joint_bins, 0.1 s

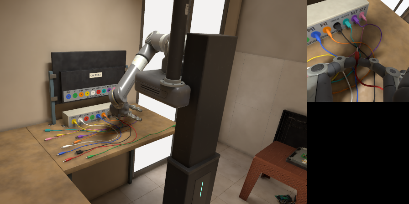R joints 30 87 39 126 69 -108 95, 509 -22 85, 54 -46 -70, -60 -80 6, 4, tips 0 -17 158, 30 126 155, 0 10 161, -30 123 159. Torso joints 980. Base. Camera -623 775 675, 69 -65 -33, -66 -74 8

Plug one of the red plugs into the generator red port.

124 130 129 124 117 136 116 0 128 128 128 128 128 128 128 128 128 128 128 128 129 128 128 128
